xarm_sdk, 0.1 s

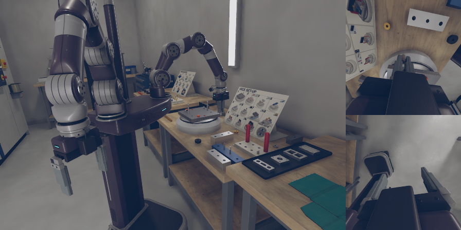R 269 -479 255, 0 0 -100, 0 -100 0, 94. L 322 490 161, 1 -1 -100, -61 -79 0, 11. Base. Camera 685 -720 537, -50 81 -30, 86 50 -6
right.set_servo_cartesian([269.5, -479.1, 254.6, -179.9, 0.1, 0.0])
right.set_gripper_position(850)
left.set_servo_cartesian([321.5, 490.1, 160.7, -179.9, -0.7, -37.4])
left.set_gripper_position(96)
base.move(0.0, 0.0, 0.0)

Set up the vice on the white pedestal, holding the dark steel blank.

right.set_servo_cartesian([269.4, -479.2, 254.6, -179.9, 0.0, 0.0])
left.set_servo_cartesian([281.5, 527.7, 160.0, -179.7, -0.2, -37.4])
left.set_gripper_position(0)
